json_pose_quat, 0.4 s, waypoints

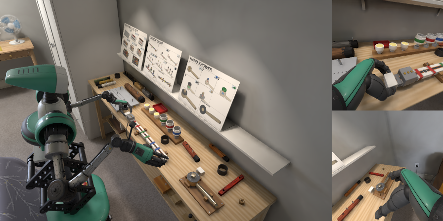R 499 -501 270, 72 25 -64, 34 -94 1, 96, tips 15 -12 123, 21 106 124, 4 106 125, -13 107 122, -28 104 102. L 527 198 43, 12 -64 -76, -99 -14 -3, 38, tips 18 -20 124, 24 -73 126, 7 -73 125, -10 -43 56, -22 -42 51. Base. Camera 198 -1244 1096, 34 74 -58, 91 -42 1
{"right": {"position": [0.499, -0.501, 0.270], "rotation": [0.069, -0.893, -0.156, -0.417], "gripper": 0.096, "thumb": [0.015, -0.012, 0.123], "index": [0.021, 0.106, 0.124], "middle": [0.004, 0.106, 0.125], "ring": [-0.013, 0.107, 0.122], "little": [-0.028, 0.104, 0.102]}, "left": {"position": [0.527, 0.198, 0.043], "rotation": [0.216, 0.704, -0.619, 0.272], "gripper": 0.038, "thumb": [0.018, -0.020, 0.124], "index": [0.024, -0.073, 0.126], "middle": [0.007, -0.073, 0.125], "ring": [-0.010, -0.043, 0.056], "little": [-0.022, -0.042, 0.051]}, "base": [0.000, 0.000, 0.000]}

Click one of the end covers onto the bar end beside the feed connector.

{"right": {"position": [0.499, -0.501, 0.269]}, "left": {"position": [0.526, 0.201, 0.053], "rotation": [0.219, 0.698, -0.625, 0.273], "gripper": 0.044, "thumb": [0.018, -0.017, 0.124], "index": [0.023, -0.076, 0.126], "middle": [0.007, -0.075, 0.125], "ring": [-0.010, -0.042, 0.056], "little": [-0.021, -0.041, 0.052]}}
